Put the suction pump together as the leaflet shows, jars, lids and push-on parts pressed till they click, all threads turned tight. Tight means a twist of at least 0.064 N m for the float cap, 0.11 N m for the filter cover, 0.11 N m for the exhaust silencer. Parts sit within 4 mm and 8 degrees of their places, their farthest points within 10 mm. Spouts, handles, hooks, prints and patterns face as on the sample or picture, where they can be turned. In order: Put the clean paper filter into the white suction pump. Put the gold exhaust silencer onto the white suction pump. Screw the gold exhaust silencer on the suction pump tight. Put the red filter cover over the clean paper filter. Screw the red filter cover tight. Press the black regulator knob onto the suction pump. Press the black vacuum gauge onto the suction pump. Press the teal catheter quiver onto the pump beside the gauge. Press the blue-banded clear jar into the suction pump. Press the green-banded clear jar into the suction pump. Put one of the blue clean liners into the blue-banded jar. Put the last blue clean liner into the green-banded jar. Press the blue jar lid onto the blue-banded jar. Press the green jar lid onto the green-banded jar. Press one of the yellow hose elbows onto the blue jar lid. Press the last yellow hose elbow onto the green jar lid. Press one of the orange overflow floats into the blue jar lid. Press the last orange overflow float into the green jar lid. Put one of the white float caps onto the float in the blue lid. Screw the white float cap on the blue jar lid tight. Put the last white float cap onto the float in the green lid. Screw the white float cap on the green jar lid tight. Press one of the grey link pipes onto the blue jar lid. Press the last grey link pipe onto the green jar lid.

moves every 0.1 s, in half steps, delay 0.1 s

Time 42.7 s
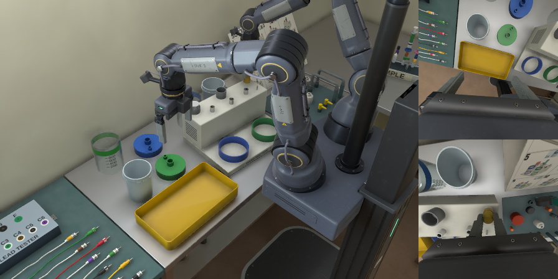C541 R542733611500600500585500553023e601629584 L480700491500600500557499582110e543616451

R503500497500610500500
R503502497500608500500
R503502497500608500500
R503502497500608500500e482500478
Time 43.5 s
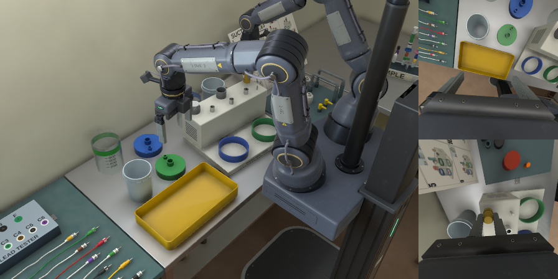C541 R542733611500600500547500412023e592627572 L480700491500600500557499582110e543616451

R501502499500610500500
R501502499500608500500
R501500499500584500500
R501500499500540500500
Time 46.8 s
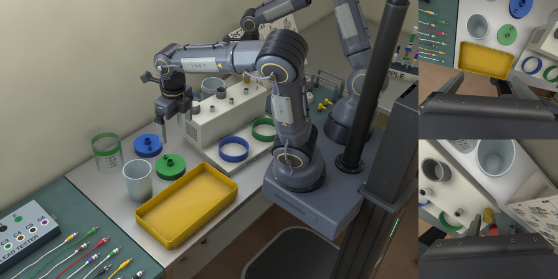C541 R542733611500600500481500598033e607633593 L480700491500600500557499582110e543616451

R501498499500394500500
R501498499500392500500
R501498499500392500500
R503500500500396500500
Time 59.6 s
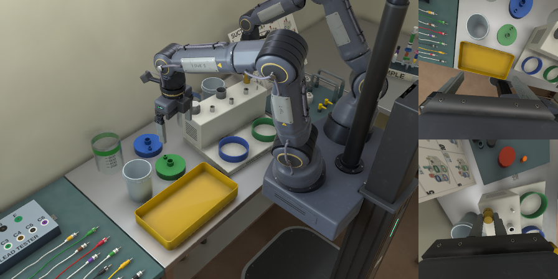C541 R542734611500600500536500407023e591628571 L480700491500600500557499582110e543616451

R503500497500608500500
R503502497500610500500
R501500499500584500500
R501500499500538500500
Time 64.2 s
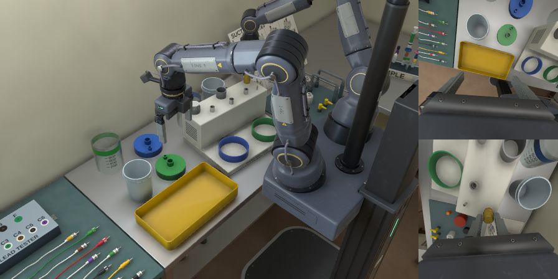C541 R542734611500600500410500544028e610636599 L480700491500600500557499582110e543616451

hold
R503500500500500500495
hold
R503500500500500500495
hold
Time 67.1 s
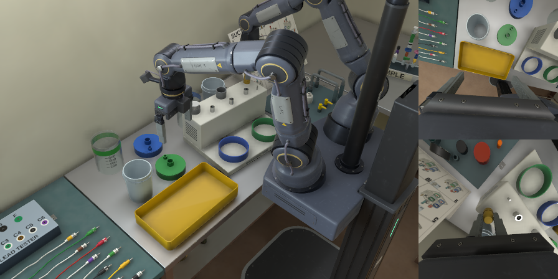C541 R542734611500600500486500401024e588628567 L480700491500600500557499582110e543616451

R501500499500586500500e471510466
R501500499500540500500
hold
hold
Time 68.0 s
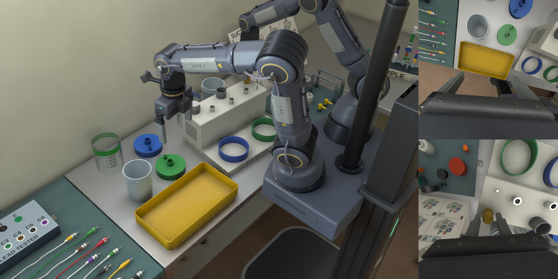C541 R542734610501600500450500414036e584630562 L480700491500600500557499582110e543616451

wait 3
R503498500499456501500
R503498500499410501500
R504500501501394501500
R503500500501392501500
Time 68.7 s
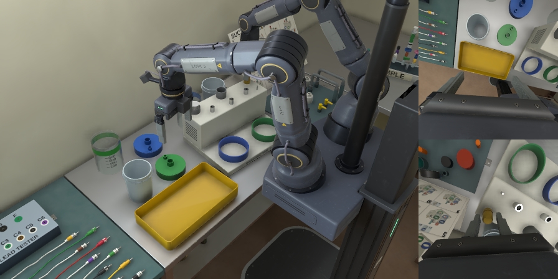C541 R542734611500600500490500401036e588628567 L480700491500600500557499582110e543616451

R503498500500390500500
R503498500500390500500
R503498500500392500500
R501498499500390500500
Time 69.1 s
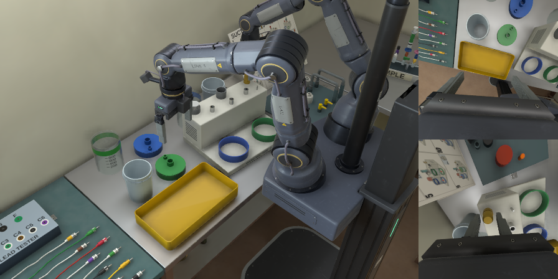C541 R542734611500600500566500425036e593628574 L480700491500600500557499582110e543616451

R503498500500390500500
R503496500500398500500
R503482500500436500500
R501466499500478500500
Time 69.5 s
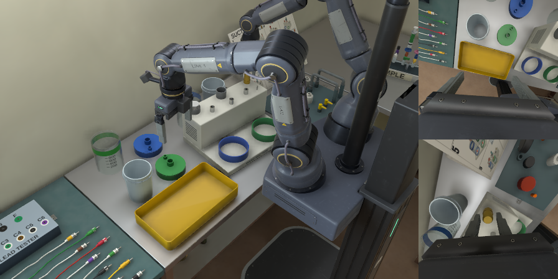C541 R542733611500600500600500491036e598628579 L480700491500600500557499582110e543616451

R501464499
R503470500500498500532
R509476502500490500500
R518482500500482500500
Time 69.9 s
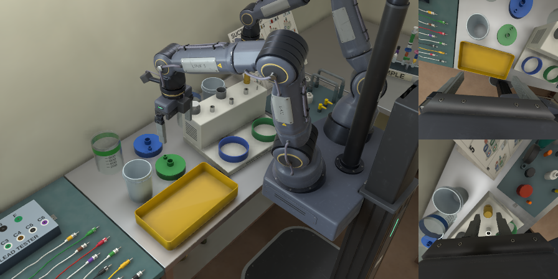C541 R543726611500600501600500497036e601626578 L480700491500600500557499582110e543616451

R543486503500476500500
R567486506500470500500
R593494510500470500500
R604508509499472499500
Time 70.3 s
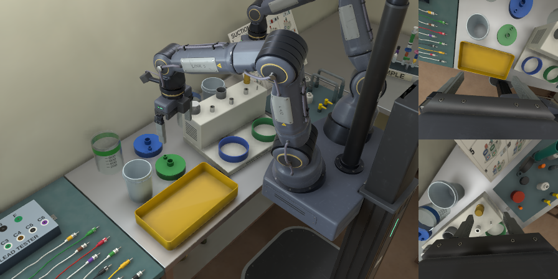C541 R553723612500600501599500517068e613622579 L480700491500600500557499582110e543616451

R604528509499472499500
R598546510500472500500
R581564508500476500500
R564580506500476500500
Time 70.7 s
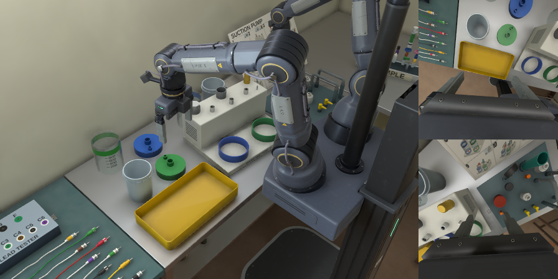C541 R575731614500600500593500537068e623621581 L480700491500600500557499582110e543616451

R546594503500478500500
R530600502500480500500
R516592500
R507580498
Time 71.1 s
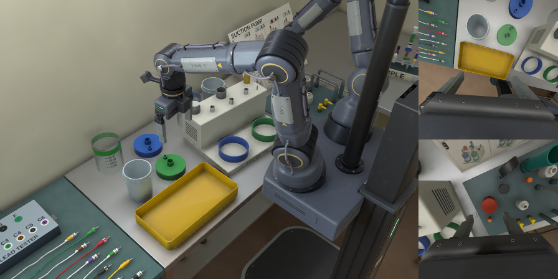C541 R583752615500600500586500551068e615628591 L480700491500600500557499582110e543616451

R501556499
R501536499
R503518500
hold
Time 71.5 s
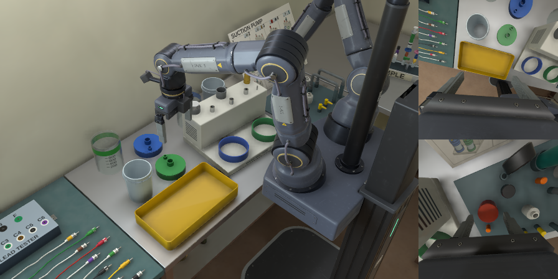C541 R584764615500600500586500551068e610634595 L480700491500600500557499582110e543616451

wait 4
R501500499
hold
hold
hold
R501512499
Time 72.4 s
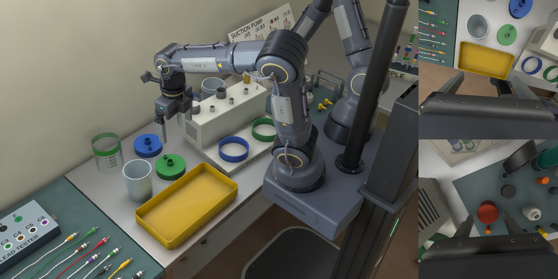C541 R584764615500600500586500551068e609634595 L480700491500600500557499582110e543616451

R501524496
R501528496
R501524499
hold
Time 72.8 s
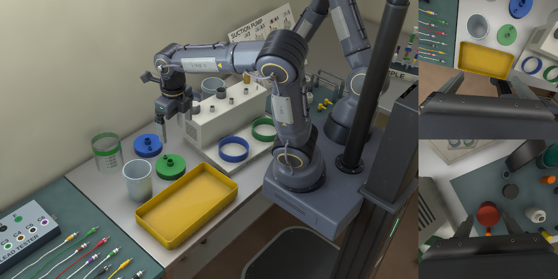C541 R584769614500600500586500551068e606637598 L480700491500600500557499582110e543616451

hold
R501500499
R501500499500498500497
hold
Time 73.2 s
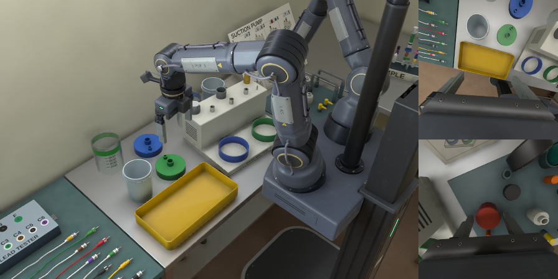C541 R584770614500600500586500551068e606638598 L480700491500600500557499582110e543616451

R500498500500500500500
hold
R501500499500500500497
hold
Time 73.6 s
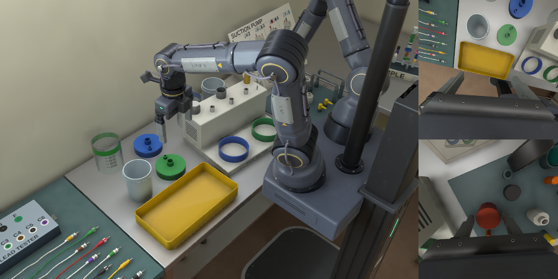C541 R583770614500600500586500551062e605638598 L480700491500600500557499582110e543616451

R503498500500500500497
hold
R501498499500500500497
R501500499
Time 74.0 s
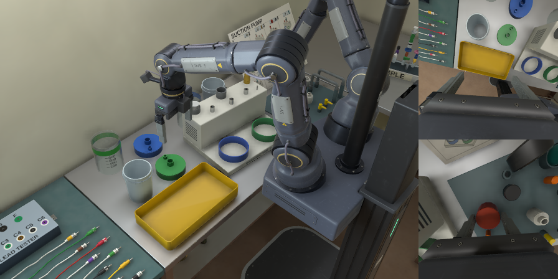C541 R584770615500600500586500551056e606638598 L480700491500600500557499582110e543616451

R501500499500500500497
hold
R503498500501500501497
hold
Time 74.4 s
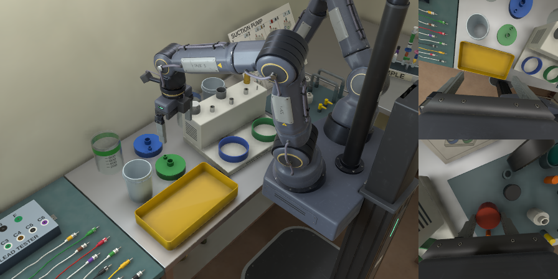C541 R584770614500600500586500551054e606638598 L480700491500600500557499582110e543616451

R501500499500500500500
hold
hold
R500482500
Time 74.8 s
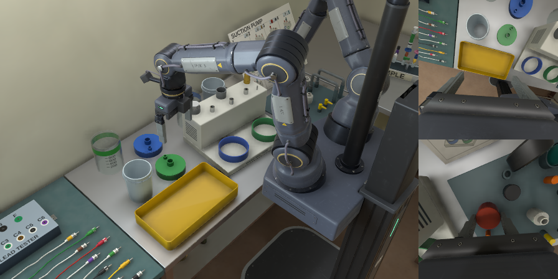C541 R584770614500600500586500551054e606638598 L480700491500600500557499582110e543616451

R500460500
R500432500500494500500
R498412496500488500500
R491396492500478500500
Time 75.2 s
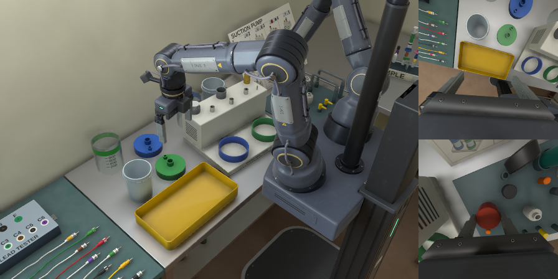C541 R583759615500600500584500554054e614629592 L480700491500600500557500582110e543616451

R481394488500470500500
R466400481500466500500
R450406472500464500500
R436418464500464500500
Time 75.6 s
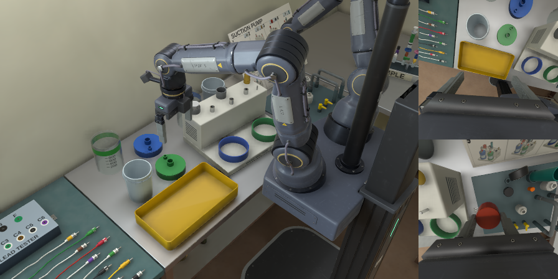C541 R577737611500600500570500572054e624621582 L480700491500600500557500582110e543616451

R425432458499468499500
R416446453499470499500
R411456450500470500500
R409464449500472500500
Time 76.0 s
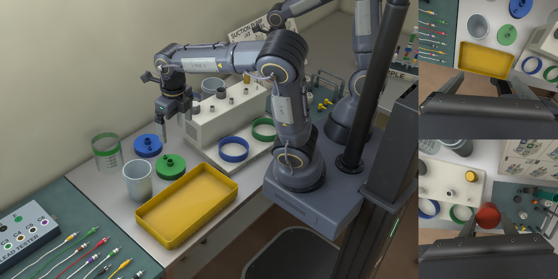C541 R560723602501600500550500586054e619620579 L480700491500600500557500582110e543616451

R409472449499474501500
R405480448499474501500
R402484445501474501500
R403488446501474501500
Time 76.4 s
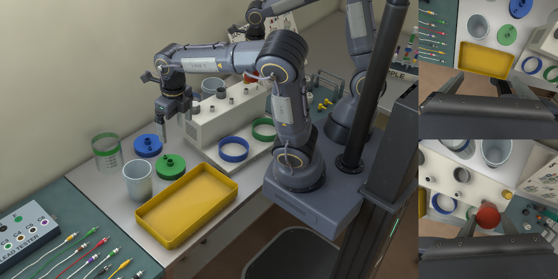C541 R539718591500600500532500595054e606624578 L480700491500600500557500582110e543616451

R405492448499474501500
R403496446499472501500
R405500448500470500500
R406504449501468501500
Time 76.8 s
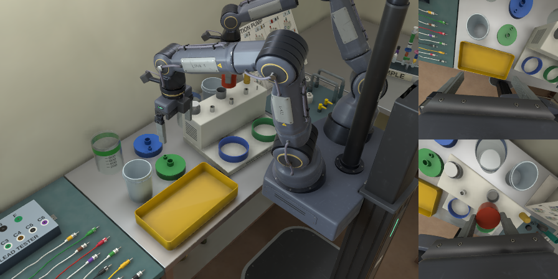C541 R518716579501600500511500599054e589631574 L480700491500600500557500582110e543616451

R406506446500466503500
R416508453499464501500
R434510463499464501500
R453510474500466503500
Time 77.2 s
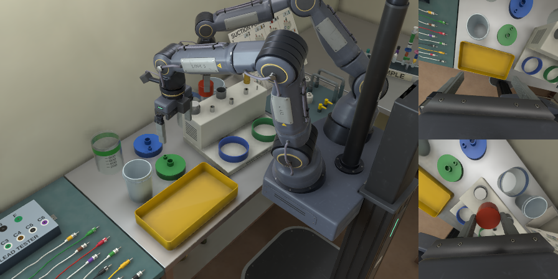C541 R498718568501600500485500599054e573643569 L480700491500600500557499582110e543616451

R471508485501472501500
R485506490500482500500
R494506495500490500500
R499512499500494503500
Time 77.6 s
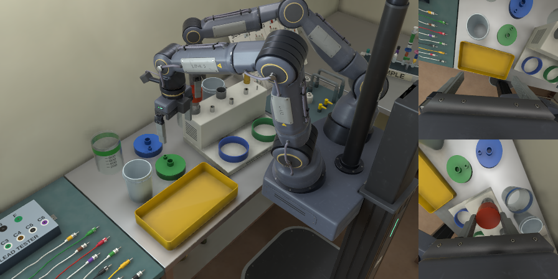C541 R492720565501600500467500595054e569647568 L480700491500600500557499582110e543616451

R499518499
R501512499
R503504500
hold
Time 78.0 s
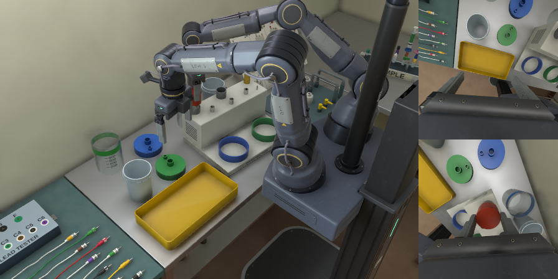C541 R491723564500600500466500594054e568648568 L480700491500600500557499582110e543616451

hold
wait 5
R503502500
R506508500
R506514500
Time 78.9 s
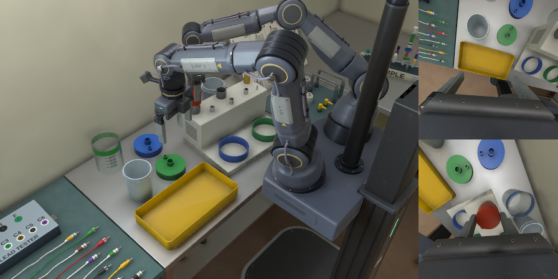C541 R491724565499600500466500594054e568648568 L480700491500600500557499582110e543616451

R504516501
R503520500
R503522500
R503520500
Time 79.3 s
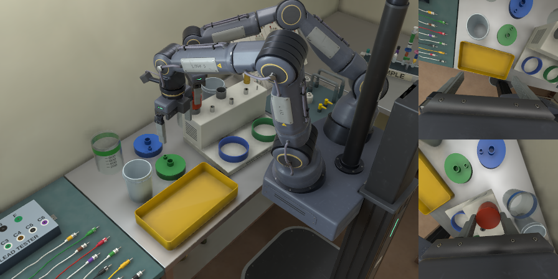C541 R491728564500600500466500594054e567649568 L480700491500600500557499582110e543616451

R501516501
R503510500
hold
hold
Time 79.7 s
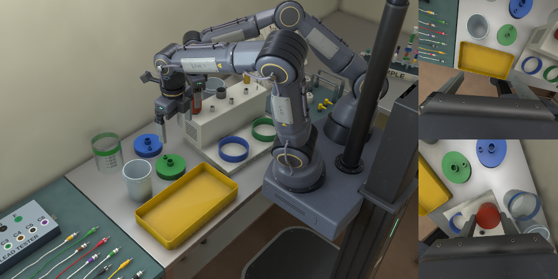C541 R491731565499600500466500594054e567650569 L480700491500600500557499582110e543616451

R503502500500544500500
R503502497500588500500
R503502497500604500500
R501502499500604500500
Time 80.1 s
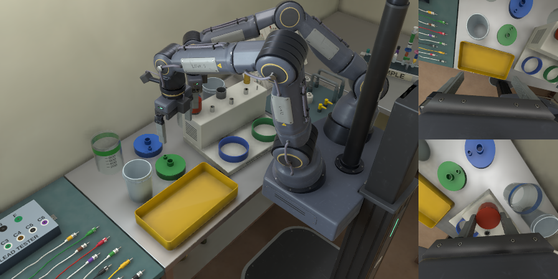C541 R491731565500600500506500600054e567649565 L480700491500600500557499582110e543616451

R501502499500606500500
R501502499500606500500
R501500499500606500500
R501500499500608500500e495500485
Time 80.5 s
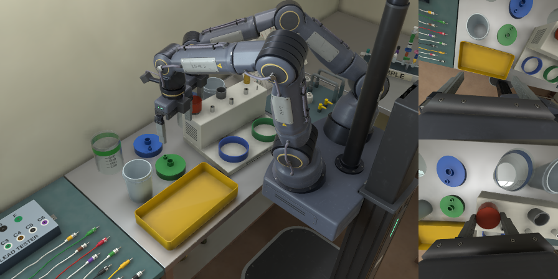C541 R491731564500600500575500566054e566648560 L480700491500600500557499582110e543616451

R501500499500604500500
R501500499500604500500
R501500499500604500500
R501500499500604500500
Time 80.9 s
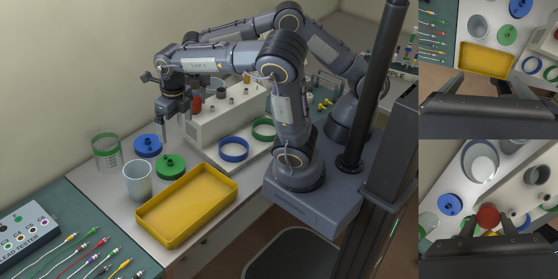C541 R491731564500600500600500493054e565648556 L480700491500600500557499582110e543616451

R501500499500604500500
R503500500500606500500
R501500501500604500500
R501500501500596500500
